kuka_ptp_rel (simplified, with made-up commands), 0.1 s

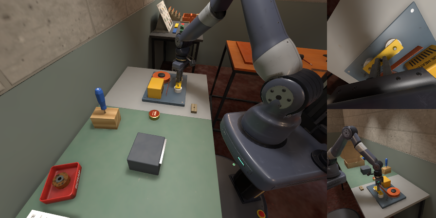R joints 68 52 80 1 48 -23, 249 -458 71, 1 1 -100, 71 70 1, 10. Torso joints 541. Base. Camera 485 276 534, -15 -72 -68, -98 17 3

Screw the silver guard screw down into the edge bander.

PTP_REL {A1 -0.14, A2 -0.02, A3 0.05, A4 -0.27, A5 -0.08, A6 12.27}
GRIP(7.0)
